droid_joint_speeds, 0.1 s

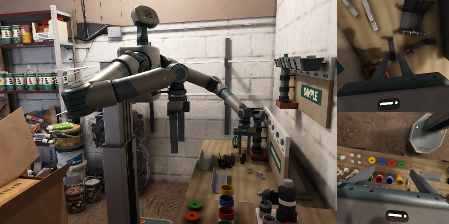R joints -31 73 37 132 82 -103 32, 338 -511 342, 0 0 -100, 0 100 0, 128. L joints 66 35 -102 80 -106 62 -50, 616 251 56, 0 0 -100, -98 20 0, 40. Torso joints 859. Base. Camera 522 -1449 640, -22 96 -18, 98 22 -3

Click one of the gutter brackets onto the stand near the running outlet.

[0.00, 0.00, 0.00, 0.00, 0.00, 0.00, 0.00, 0.00, -0.12, -0.08, 0.00, -0.20, -0.02, -0.11, -0.08, 0.69, 0.000, 0.000, 0.000, 0.00]
